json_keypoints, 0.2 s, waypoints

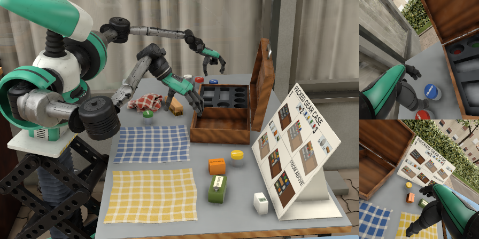R 483 7 1045, 0 0 -100, 100 0 0, 96, tips 15 -12 123, 21 106 124, 4 106 125, -13 107 122, -28 104 102. L 498 698 911, 6 4 -100, -89 -46 -8, 63, tips 14 -8 124, 24 -86 125, 6 -86 125, -10 -41 66, -21 -39 60. Base. Camera 756 -1311 1702, -19 87 -46, 98 20 -3
{"right": {"points": [483.1, 6.7, 1164.6, 425.0, 6.7, 1044.6, 541.0, 6.7, 1044.5], "thumb": [14.9, -12.0, 123.1], "index": [21.1, 105.6, 124.2], "middle": [3.9, 106.3, 125.3], "ring": [-12.5, 106.7, 121.6], "little": [-28.2, 104.3, 102.2]}, "left": {"points": [490.4, 692.8, 1031.0, 461.2, 678.6, 908.2, 535.0, 716.6, 914.4], "thumb": [14.5, -7.8, 124.3], "index": [23.6, -85.6, 125.1], "middle": [6.0, -86.4, 125.2], "ring": [-9.7, -40.6, 65.7], "little": [-21.0, -38.8, 59.9]}, "base": [0.0, 0.0, 0.000]}

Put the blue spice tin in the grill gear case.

{"right": {"points": [482.8, 6.4, 1164.9, 424.7, 6.4, 1045.0, 540.7, 6.4, 1044.9]}, "left": {"points": [490.5, 693.1, 1031.0, 461.6, 679.1, 908.2, 534.9, 716.9, 914.5], "thumb": [14.5, -7.7, 124.3], "index": [23.6, -85.8, 125.1], "middle": [5.8, -86.2, 125.2], "little": [-20.8, -38.7, 60.0]}, "base": [0.1, 0.0, 0.000]}
